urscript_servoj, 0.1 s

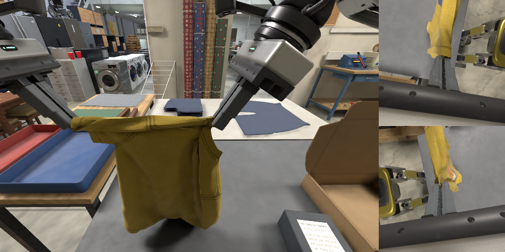R joints 118 42 -81 109 -52 80 -16, 350 -51 392, 0 49 -87, 100 0 1, 4. L joints 138 65 -106 108 -42 88 -41, 350 202 393, 0 -49 -87, -100 -1 0, 2. Torso joints 409. Base. Head 0 30. Camera 131 0 507, 87 0 -50, 0 -100 0
servoj([2.0538, 0.7380, -1.4078, 1.9049, -0.9120, 1.3950, -0.2838]) # right
rq_move(246) # right
servoj([2.4166, 1.1299, -1.8497, 1.8896, -0.7266, 1.5393, -0.7086]) # left
rq_move(249) # left
set_torso([0.409])
set_base([0.000, 0.000, 0.0000])
set_head([-0.0016, 0.5246])

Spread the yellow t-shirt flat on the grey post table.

servoj([2.0734, 0.7051, -1.4034, 1.9618, -0.9091, 1.3685, -0.1987]) # right
rq_move(247) # right
servoj([2.4399, 1.2012, -1.8359, 1.9519, -0.7324, 1.5865, -0.6947]) # left
rq_move(248) # left
set_base([0.000, 0.000, 0.0003])
